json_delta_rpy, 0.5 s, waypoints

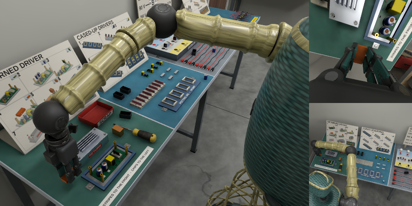R 643 368 71, -2 0 -100, -100 3 2, 25. Base. Camera 197 647 726, 37 -69 -62, -87 -49 3

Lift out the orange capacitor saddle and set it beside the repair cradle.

{"arm": {"position": {"x": 6.7, "y": 10.3, "z": -50.4}, "rotation": {"roll": 0.5, "pitch": -0.6, "yaw": 0.0}, "grip": 0.17}, "base": {"forward": -0.1, "left": 0.0, "turn_left": 0.0}}
